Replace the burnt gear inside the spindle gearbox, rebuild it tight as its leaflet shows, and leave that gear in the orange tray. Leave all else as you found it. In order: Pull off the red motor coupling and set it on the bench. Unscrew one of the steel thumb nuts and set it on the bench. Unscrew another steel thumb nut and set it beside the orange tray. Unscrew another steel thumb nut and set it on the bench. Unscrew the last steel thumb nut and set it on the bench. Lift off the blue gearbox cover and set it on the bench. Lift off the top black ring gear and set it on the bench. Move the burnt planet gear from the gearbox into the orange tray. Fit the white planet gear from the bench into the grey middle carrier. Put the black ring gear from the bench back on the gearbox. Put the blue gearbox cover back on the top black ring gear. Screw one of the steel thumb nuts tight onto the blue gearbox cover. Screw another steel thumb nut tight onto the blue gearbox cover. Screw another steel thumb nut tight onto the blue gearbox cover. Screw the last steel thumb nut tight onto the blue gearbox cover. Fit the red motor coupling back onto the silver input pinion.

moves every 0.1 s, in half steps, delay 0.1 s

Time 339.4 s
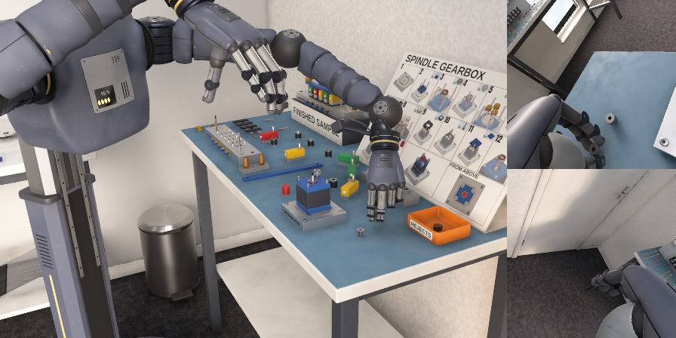C523 R494553430500600500587500451096t515488623i521606624m504606625r487607622l472604602e410540405 L559638503500600501515499599007t515465624i524445626m506442626r490459560l479460555e520563581

Re497496499 L498452501500436500500t502490497i498506498r500499497l500500498e498416529
L498454497498438501500t502489496i498507497l500499498e495400503
L496464498498448501500r500499498l500499498e491406484
L497474499500462500500
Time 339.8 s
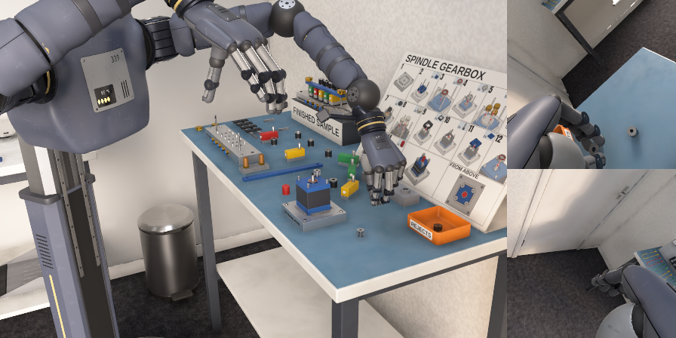C523 R494553431500600500587500451096t515488623i521606624m504606625r487607622l472604602e410540405 L559628502500600500470500595006t515465624i524445626m506443625r490458557l478459552e520544587

L497482502501468502500
L498480501501470502500e487444470
L497480502502470499500e491466489
L497482502500470500500e494478497
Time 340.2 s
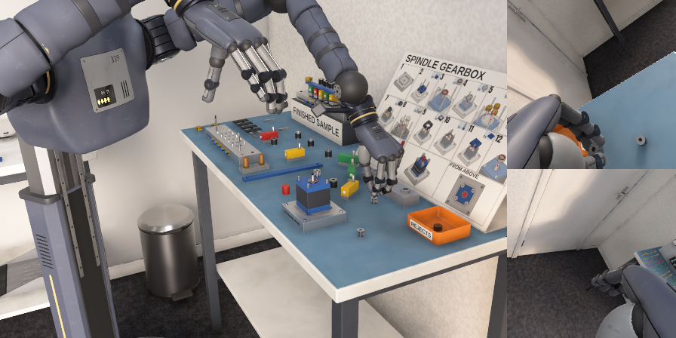C523 R494553430500600500587500451096t515488623i521606624m504606625r487607622l472604602e410539405 L559624503500600500448500585006t515465624i524445625m506443625r490457556l478459551e517529581

L494482501500464500500e493482500
L488482503501458502500e498494508
L487480501500456500500e502508520
L488480503499454498500e505518520
